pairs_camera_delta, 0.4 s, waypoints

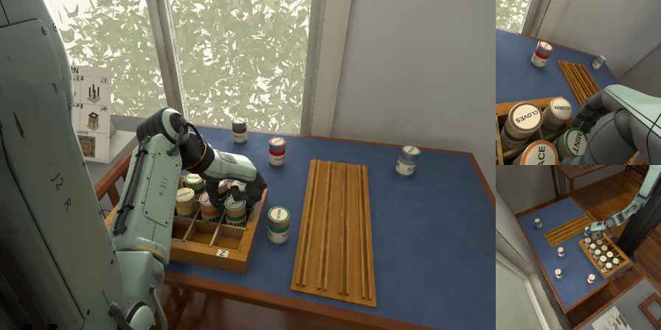R -30 84 738, 4 80 60, 92 -27 29, 51, tips 19 21 149, 31 90 150, 8 92 150, -14 49 74. Base. Camera 622, -3 -79 -61

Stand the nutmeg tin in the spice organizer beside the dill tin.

position x=-1 y=-47 z=+6 rotation rx=+0.1 ry=-2.7 rz=-2.1 grip=+6 thumb thumb_x=+0 thumb_y=-3 thumb_z=+0 index index_x=+0 index_y=+4 index_z=+0 middle middle_x=+0 middle_y=+3 middle_z=-1 ring ring_x=+0 ring_y=+0 ring_z=+5 | base forward=+0 left=+0 turn_left=+0.0
